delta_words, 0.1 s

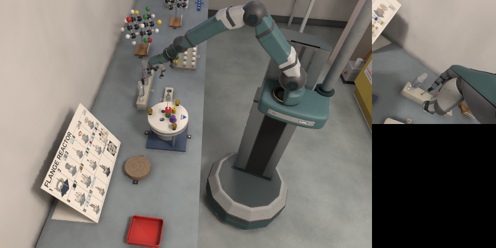R -103 947 1177, -4 100 2, -96 -4 28, 23, tips 15 21 124, 15 74 125, 6 43 74. Base. Camera 1173, 4 74 67, 100 -5 0

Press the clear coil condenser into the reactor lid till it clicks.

R left 24 up 4 away 45 tipaway 1 cw 1 close 1t500500500i500500500m500500500 B500500500
